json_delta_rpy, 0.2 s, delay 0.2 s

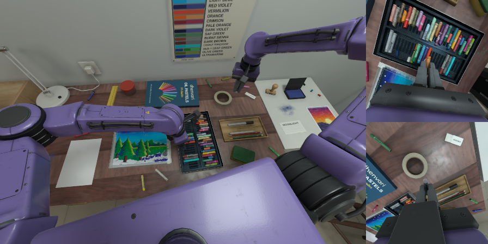R 475 -398 142, 0 0 -100, -52 -85 0, 9. L 329 -91 76, 2 -25 -97, -100 -6 -1, 9. Base. Head -17 61. Camera 113 -19 635, 47 -14 -87, -29 -96 0

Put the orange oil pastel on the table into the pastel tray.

{"right": {"grip": 0.00}, "left": {"position": {"x": -0.6, "y": -0.3, "z": -13.3}, "grip": 0.07}}
